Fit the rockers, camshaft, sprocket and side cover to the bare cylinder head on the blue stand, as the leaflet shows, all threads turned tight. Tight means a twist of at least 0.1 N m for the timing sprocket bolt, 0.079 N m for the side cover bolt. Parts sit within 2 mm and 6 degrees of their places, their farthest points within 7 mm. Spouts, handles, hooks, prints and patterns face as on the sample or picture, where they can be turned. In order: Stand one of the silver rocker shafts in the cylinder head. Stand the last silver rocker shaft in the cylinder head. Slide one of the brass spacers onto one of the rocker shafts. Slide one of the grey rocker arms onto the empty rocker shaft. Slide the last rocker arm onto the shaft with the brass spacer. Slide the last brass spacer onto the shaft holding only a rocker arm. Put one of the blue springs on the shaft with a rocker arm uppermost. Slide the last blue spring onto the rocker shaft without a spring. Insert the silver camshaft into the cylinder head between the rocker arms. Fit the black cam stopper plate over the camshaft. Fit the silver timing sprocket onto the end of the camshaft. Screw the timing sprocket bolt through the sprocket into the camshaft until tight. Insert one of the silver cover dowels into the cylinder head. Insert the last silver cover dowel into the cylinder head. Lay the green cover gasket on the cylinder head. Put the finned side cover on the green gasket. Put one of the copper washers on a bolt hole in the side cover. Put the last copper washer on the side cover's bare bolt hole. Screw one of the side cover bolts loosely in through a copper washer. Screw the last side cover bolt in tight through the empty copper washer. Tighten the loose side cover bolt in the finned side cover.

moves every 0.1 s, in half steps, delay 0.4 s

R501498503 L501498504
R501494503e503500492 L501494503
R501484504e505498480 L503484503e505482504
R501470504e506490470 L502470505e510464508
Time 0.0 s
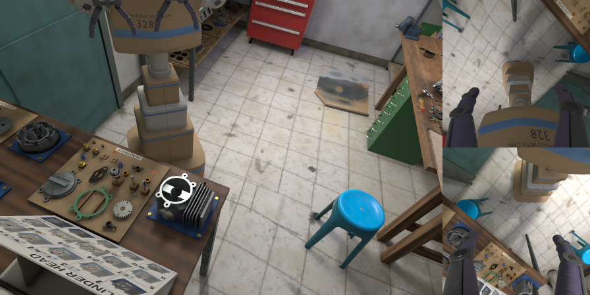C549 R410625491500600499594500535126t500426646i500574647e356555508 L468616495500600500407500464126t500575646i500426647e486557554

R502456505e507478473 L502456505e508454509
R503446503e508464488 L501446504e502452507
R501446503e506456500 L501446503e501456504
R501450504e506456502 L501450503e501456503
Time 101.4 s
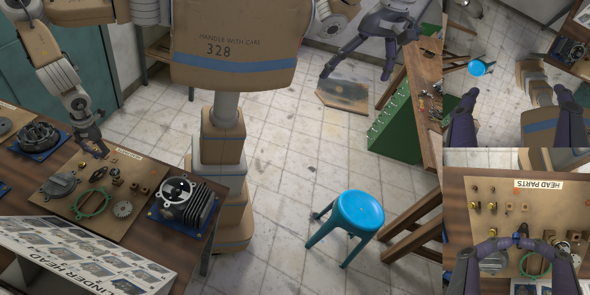C549 R413682391500600499593500463008t500487631i500512631e382585426 L582581381500600500400500491126t500575646i500426647e601514438

R596482448e579484419
R598482449e586478424
R595482450e588486435
R595482450e594490443
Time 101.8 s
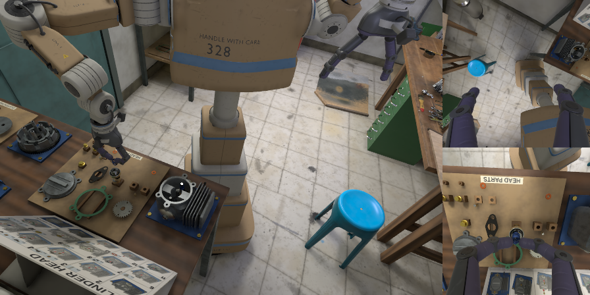C549 R433675380500600499593500463008t500487631i500512631e393582406 L582581381500600500400500491126t500575646i500426647e601514439

R598482449e602476449
R593482450
R581488456
R564496467
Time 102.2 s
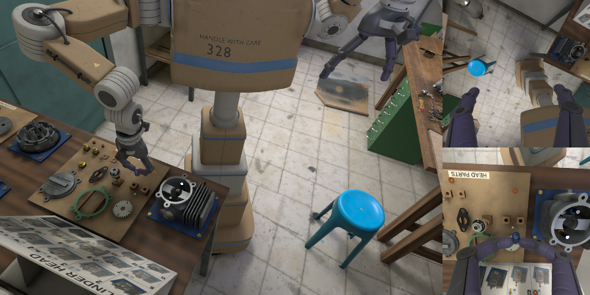C549 R453671369500600499593500463008t500487631i500512631e410579390 L582581381500600500400501491126t500575646i500426647e601514439

R538510481
R515520494
R500516500
hold
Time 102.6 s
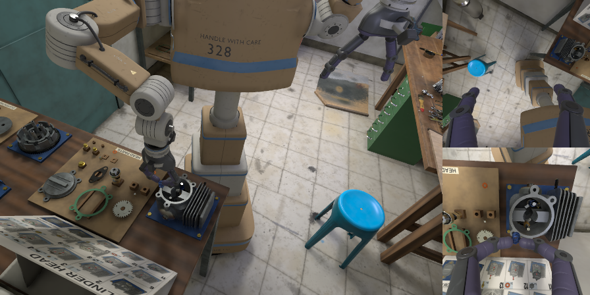C549 R472669358500600500593500463008t500487631i500512631e430576381 L582581381500600500400500491126t500575646i500426647e601514439

hold
hold
hold
hold
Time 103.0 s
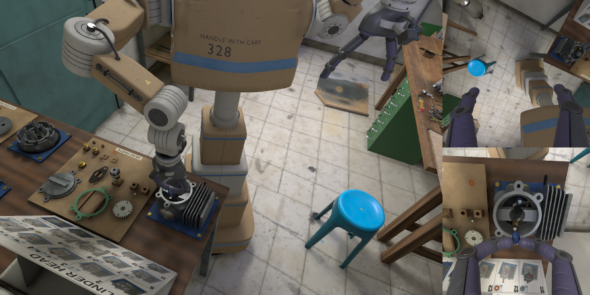C549 R477672355500600499593500463008t500487631i500512631e436578380 L582581381500600500400500491126t500575646i500426647e601514439

R499496504
R498498506
hold
R499498504
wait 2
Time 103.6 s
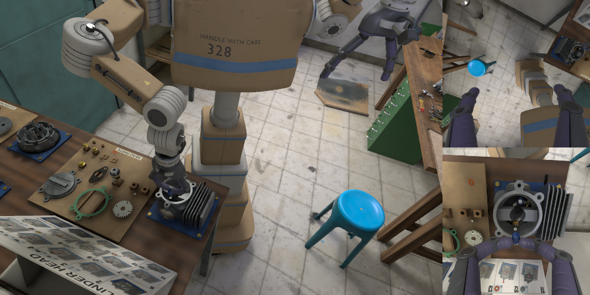C549 R477672355500600499593500463008t500487631i500512631e435578380 L582581381500600500400500491126t500575646i500426647e601514439

R501510503501500503500
R501522504
R501526504501500503500
R499524504
R499512502
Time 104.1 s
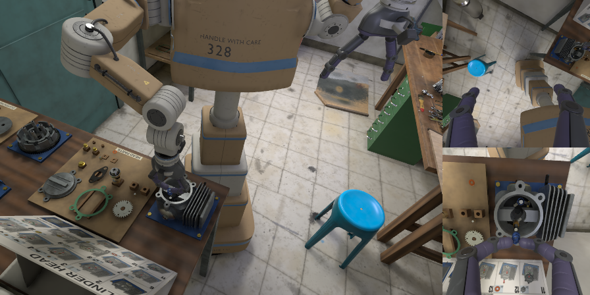C549 R477672355500600499593500463008t500487631i500512631e435579380 L582581381500600500400500491126t500575646i500426647e601514439

R501502503
hold
hold
R499504504
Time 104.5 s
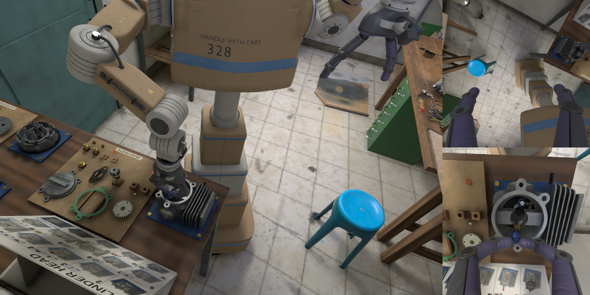C549 R477677356498600500593502463008t500487631i500512631e437582379 L582581381500600500400500491126t500575646i500426647e601514439

R499512504
R499514502
R500512500
R501506503
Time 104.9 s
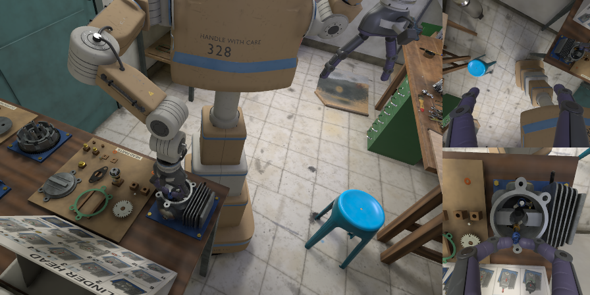C549 R477678356498600500593502463008t500487631i500512631e437582379 L582581381500600500400500491126t500575646i500426647e601514439

hold
hold
hold
Rt500505497i500493496
